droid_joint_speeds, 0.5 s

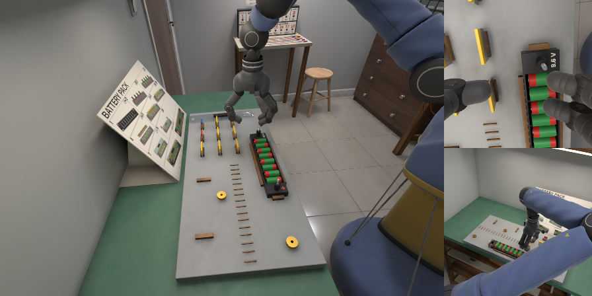R joints -2 125 3 123 -70 29 -11, 527 -561 936, 0 0 -100, -78 63 -1, 54, tips 0 -39 164, 15 38 165, -15 38 165. Torso joints 469. Base. Camera 930 -92 1332, -40 -66 -64, -83 55 -5

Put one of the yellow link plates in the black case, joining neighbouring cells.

[0.00, 0.00, 0.00, 0.00, 0.00, 0.00, 0.00, 0.00, 0.000, -0.079, 0.009, 0.000, 0.077, 0.010, 0.000, 0.077, 0.010, 0.000, 0.000, 0.000, 0.000]
